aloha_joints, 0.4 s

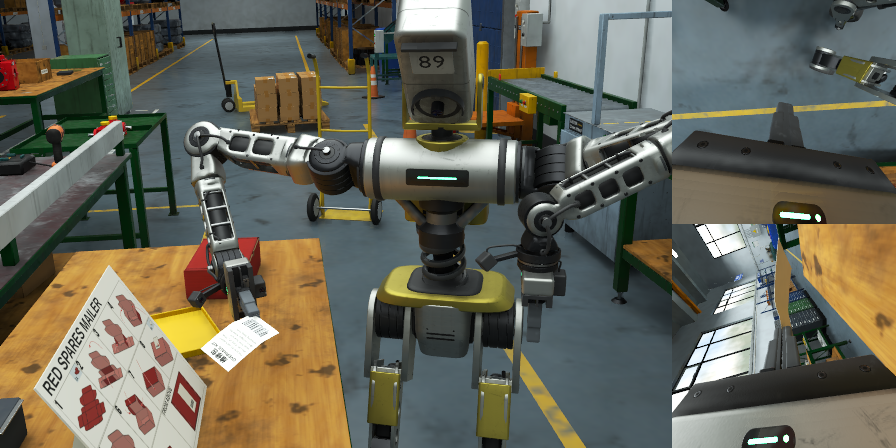R joints 49 104 -103 128 61 41 -89, 342 -296 976, 82 57 -8, -10 0 -99, 0. L joints 129 48 -135 137 98 -63 169, 299 187 962, 0 0 -100, -100 -3 0, 0. Torso joints 424. Base. Camera 1413 167 1514, -92 -26 -31, -26 96 -3
[2.255, 0.844, -2.350, 2.397, 1.717, -1.100, 2.948, 0.00, 0.855, 1.814, -1.798, 2.238, 1.068, 0.720, -1.546, 0.00, 0.424, 0.000, 0.000, 0.000]

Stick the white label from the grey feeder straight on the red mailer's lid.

[2.258, 0.847, -2.351, 2.402, 1.714, -1.100, 2.951, 0.00, 0.853, 1.817, -1.799, 2.238, 1.065, 0.724, -1.545, 0.00, 0.424, -0.080, 0.003, -0.085]
